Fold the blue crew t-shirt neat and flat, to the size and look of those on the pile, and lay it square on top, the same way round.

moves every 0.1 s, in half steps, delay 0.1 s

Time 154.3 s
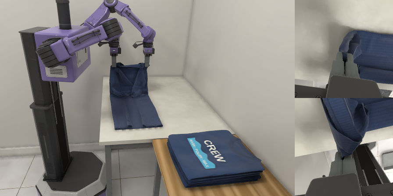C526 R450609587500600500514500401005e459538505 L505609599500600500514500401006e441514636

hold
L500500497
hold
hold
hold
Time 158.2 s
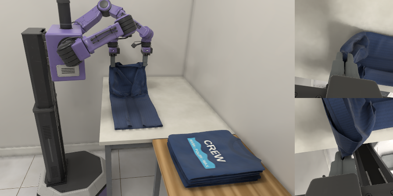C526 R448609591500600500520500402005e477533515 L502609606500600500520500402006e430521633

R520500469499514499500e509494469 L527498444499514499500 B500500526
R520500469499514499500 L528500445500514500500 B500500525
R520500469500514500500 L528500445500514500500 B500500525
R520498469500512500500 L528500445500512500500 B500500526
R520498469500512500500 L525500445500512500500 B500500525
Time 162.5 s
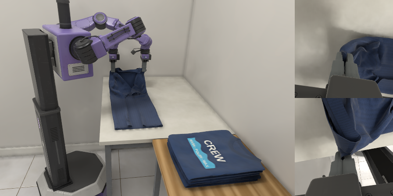C526 R445627609500600499515499401005e484541545 L500627622500600500516500401006e422544632

R480588586e456574576 L483586586
R483586580e455574566 L484584582
R483582575e452576560 L484580573
R483576569e451570550 L486576569
R486568561e454566542 L487568562
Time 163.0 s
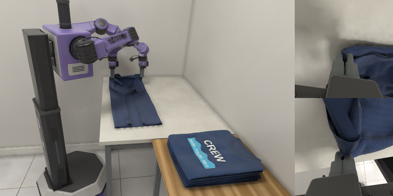C526 R441645626500600499516499401005e475557560 L496645639499600500516500401006e421555639

R486560552e457558536 L488560554
R491548542e460550528 L491546542
R492538532e467540521 L492536532
R495522521 L497522520
L498512510501500499500
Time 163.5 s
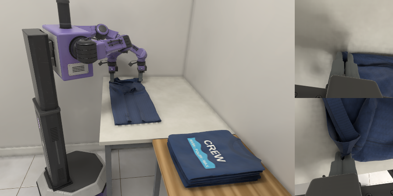C526 R439656636500600499516499401005e467567565 L494656649500600500516500401007e420563641

hold
hold
hold
hold
hold
R500504503500500500510 L501502504500500500504
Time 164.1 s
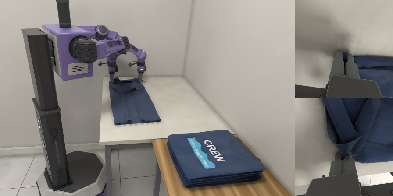C526 R439656637500600500516500401005e466567566 L494657650500600500516500401007e420563641

R498506507500500500513 L501504507500500500511
R498506510504500501500 L500506511504500501500
R497504514507500502506 L498502513507500502506
R497502514513500502500 L498500513510500502500
R495500515513500502500 L500500517513500502500
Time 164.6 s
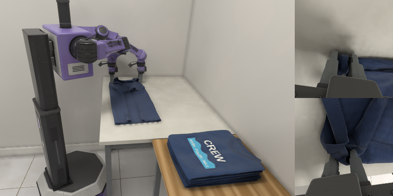C526 R438657639500600502516502401024e466568566 L494657652500600502516502401024e421564640

R495500521517500503500 L500500523517500503500
R494500531520500503500 L499500531520500503500
R492500538525500503500 L498498538525500503500
R491498542528500503500e509504495 L498498544528500503500
R488496542530500505500 L496496545530500505500
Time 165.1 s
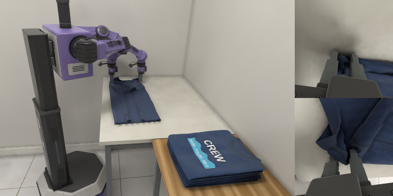C526 R437657644498599515515516402024e467567565 L494657657498599515516516402024e422563638

R489496544530500505500 L498496544530500505500
R489496541528500506500 L498496541528500506500
R492492538527500505503 L498492538525500503503
R492476530 L498476530517500503500
R495456518508500500508 L498456518508500500506
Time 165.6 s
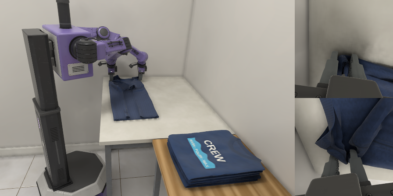C526 R435656652495594535514535407027e468567564 L493656666494594534515535407027e424564634

R499432496493500498500 L500430494493500498500
R506412472477500497504e511450492 L501412469477500497504e475430532
R512398444465500495500e516444488 L503398442465500495500
R518396424456500495504 L504396424458500494504
R522408410452500493500 L506406408452500493500
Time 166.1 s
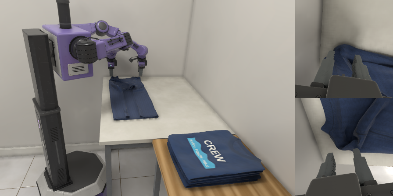C526 R436641649496597525515525404040e470557563 L493641662496597525515525404040e420550639

R522426407453500492500 L506424403452502493500
R516452430465498495500 L504452427465502495500
L502476459
R505492485
hold
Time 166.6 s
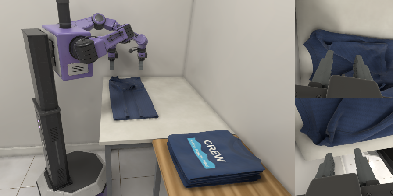C526 R439628635500600501516501401040e471549561 L494628648500600501515501401040e416544642

hold
hold
L499498499
R499500496
R502500476e517496486 L494496503
R505500451e533482468 L490492504
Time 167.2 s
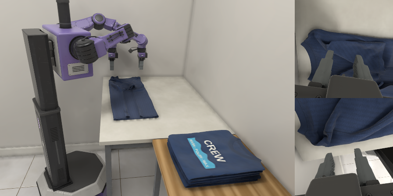C526 R439629634500600500516500401040e472548560 L494628647500600500515500401040e416544643

R508498431e543476458 L483488505
R511498422500502500500e543470453 L482486504
R514498420e543472450 L479486501500498500500
R516500418e541474447 L476488501
R520500417e541476444 L473486498
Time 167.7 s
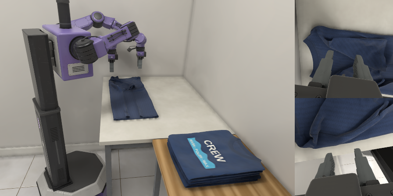C526 R441628620500600501515501401040e481543550 L491626648500600500516500401040e412540645

R524500416e539476440 L470486495
R528500417e539480437 L466484491
R533500419e539486434 L462486487
R540502420e538488430 L458486482
R545504426e537492429 L455488477
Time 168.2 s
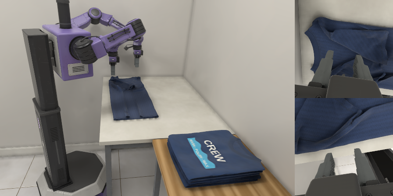C526 R447628603500600501515501401040e489539537 L484623647500600500516500401040e407533647

R552504430e532498430 L451490469
R556504437e531502428 L447490465
R563504445499502499500e528506428 L443492458
R567506455 L440492452
R573508463 L437496446
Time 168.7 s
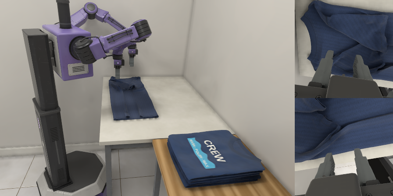C526 R458629590500600501515501401040e496539521 L474621640500600500516500401040e400525648

R576508472 L437496444499498501500
R578508480 L436498439e472464491
R579506490e515520461 L438500438e473466490
R578508497 L439502437e476468487
R576508504 L439502437e481470483
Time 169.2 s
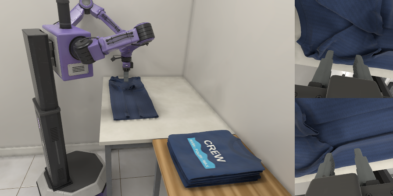C526 R474631585500600500514500401040e499542512 L461621628500600500517500401040e394517645

R575508509 L442504437e483470480
R573508513 L443504438e486472477
R570508516 L447504440e489474474
R569508517 L449504441e492476474
R567506521 L450504442e493476473
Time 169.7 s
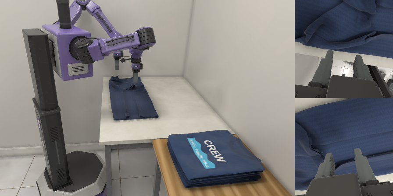C526 R489633587500600500514500401040e500546510 L449622615500600500517500401040e391511640

R562506521 L453506445e496478473
R544504516 L465504461e498486480
R522502509 L482502478500500500500e499494490
hold
hold
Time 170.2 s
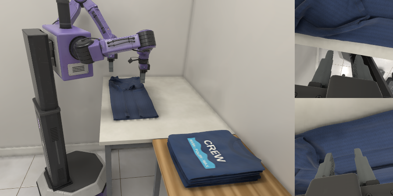C526 R499634590500600500514500401040e501548512 L442622606500600500517500401040e390508637

hold
R500500500
B500500497
B500500489
B500500476
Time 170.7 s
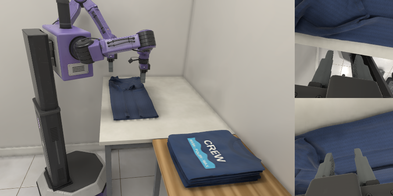C526 R500634590500600500514500401040e500548511 L442622606500600500517500401040e391508637

R500500497500502500500 B500500462
R501500496 B500500450
L501500496 B500500440
B500500431
B500500425
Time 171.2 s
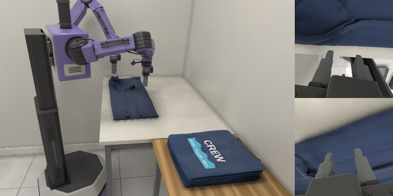C526 R506634570500600500497500400040e493548490 L452622595500600500501500400040e408508633

R500500497 B500500420
B500500418
B500500418
B500500420
B500500425
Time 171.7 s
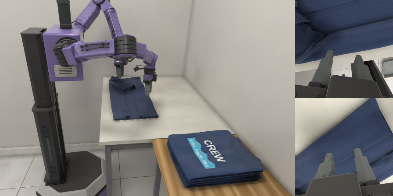C526 R509634533500600500469500405040e473548460 L464622573500600500473500404040e433508621

B500500431
B500500440
R500498503 B500500450
B500500462
B500500475
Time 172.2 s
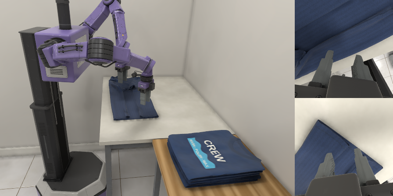C526 R503634506500600500449500414040e455548443 L468622554500600500452500412040e448508609

R501500504 L500500503 B500500488
B507500497
B522500500
R503502503 L504500501 B538500500
B545500500
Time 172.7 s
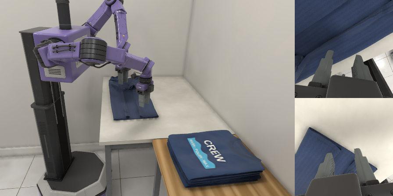C526 R506633502501600500446500416040e460548441 L472622551501600500449500414040e457508607

B542500500
B529500500
B512500502
L483494502 B501500507
B498500517
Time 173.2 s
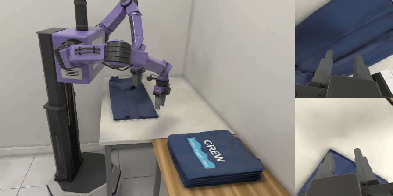C526 R524635501499600500446500416040e473548440 L491623550499600500450499414040e468508607

B498500527
R507504502 B499500538
L511506503 B500500547
B501500556
R496496504500498500500 L494498503500498500500 B500500563
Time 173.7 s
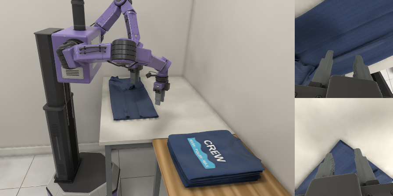C526 R527634516500600500457500410040e486548451 L487623561500600500460500408040e458508616

B500500569
B500500575
B500500580
B500500584
B500500586
